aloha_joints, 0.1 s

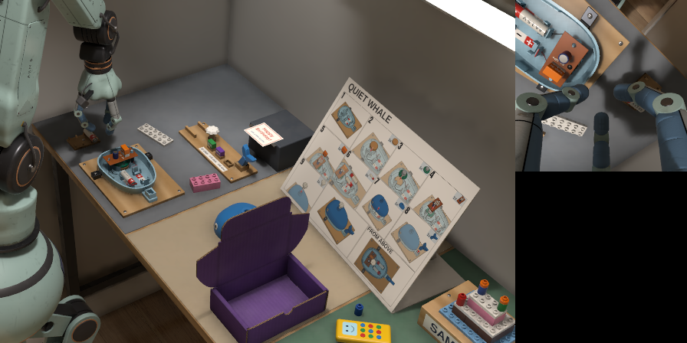R joints -34 0 133 -11 39 -57, 253 174 94, 0 -1 -100, -17 99 -2, 32, tips 0 -24 147, 21 12 147, -20 12 147. Torso joints 166. Base. Camera -413 -1255 1204, 49 62 -62, 81 -58 6
[-0.595, 0.000, 2.320, -0.197, 0.675, -0.997, 0.22, 0.000, -0.024, 0.147, 0.021, 0.012, 0.147, -0.020, 0.012, 0.147, 0.166, 0.000, 0.000, 0.000]

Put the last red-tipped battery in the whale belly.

[-0.660, 0.024, 2.295, -0.222, 0.667, -1.271, 0.22, 0.000, -0.024, 0.147, 0.021, 0.013, 0.146, -0.020, 0.012, 0.147, 0.166, 0.000, 0.000, 0.000]
